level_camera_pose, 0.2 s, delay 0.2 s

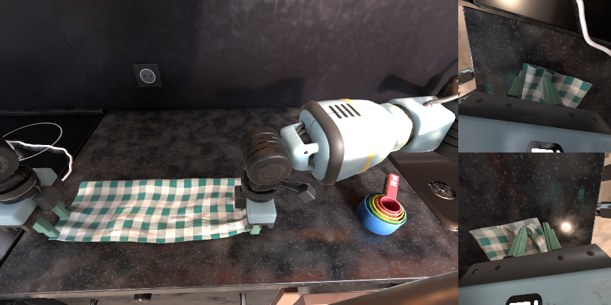R 55 443 238, 0 100 1, 4 1 -100, 34. L -381 438 230, 0 100 0, -3 0 100, 34. Base. Head -12 44. Camera 1380, 0 69 72, 100 0 0
R514611309500600501504501400034 L405609308500600500497500600034 B500500500 E500500

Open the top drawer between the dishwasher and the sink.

R516600310496600502500502400039 L414599309500600500469500595043
